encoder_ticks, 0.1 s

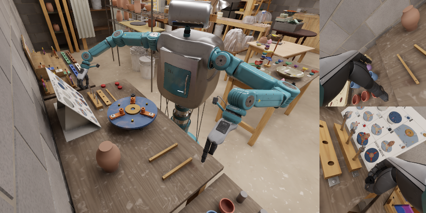R joints 81 81 -103 60 141 -40 -66, 454 -617 48, 0 -1 -100, 95 30 0, 22, tips 15 28 124, 24 64 126, 7 65 125. L joints 29 80 -13 116 67 -69 31, 475 416 201, -1 0 -100, -100 -1 1, 72, tips 15 12 123, 16 -106 124, 6 -44 74. Torso joints 290. Base. Camera 910 509 706, -61 -50 -61, -65 76 3
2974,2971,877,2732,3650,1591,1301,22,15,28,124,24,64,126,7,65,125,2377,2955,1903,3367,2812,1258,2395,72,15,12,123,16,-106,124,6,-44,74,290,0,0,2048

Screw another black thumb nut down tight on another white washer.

3054,3020,907,2797,3515,1532,1417,7,16,41,121,23,57,124,6,58,122,2273,3027,1927,3313,2863,1386,2344,72,16,11,124,16,-105,124,6,-44,75,290,0,0,2048
